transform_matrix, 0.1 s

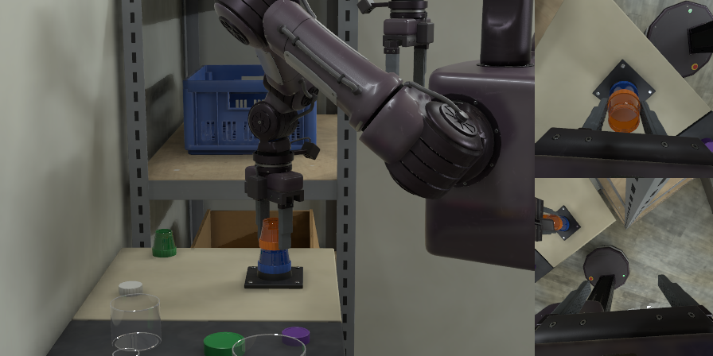R 301 -225 323, 0 0 -100, 0 -100 0, 110. L 437 17 76, 0 0 -100, -92 39 0, 51. Base. Camera -328 1260 504, 52 -83 -21, -85 -53 -1
right matrix: 1.000 0.000 -0.002 0.301 0.000 -1.000 0.003 -0.225 -0.002 -0.003 -1.000 0.323; gripper: 0.110
left matrix: -0.386 -0.923 0.001 0.437 -0.923 0.386 0.000 0.017 0.000 -0.001 -1.000 0.076; gripper: 0.051
base: 0.000 0.000 0.000

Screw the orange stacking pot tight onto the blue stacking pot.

right matrix: 1.000 -0.001 -0.001 0.301 -0.001 -1.000 0.002 -0.225 -0.001 -0.002 -1.000 0.323
left matrix: -0.768 -0.640 0.000 0.436 -0.640 0.768 0.000 0.017 0.000 0.000 -1.000 0.074; gripper: 0.041
